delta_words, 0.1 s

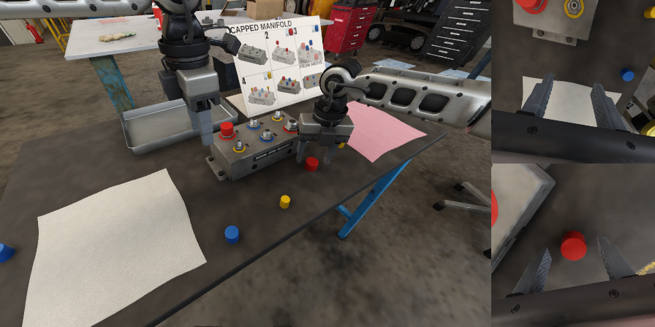R 181 349 370, 0 100 0, 100 0 -9, 62. L -85 214 306, 0 100 0, 50 0 -87, 50. Base. Head 0 45. Camera 383, 0 71 71, 100 0 0

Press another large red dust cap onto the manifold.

R down 15 tipaway 0 L right 0
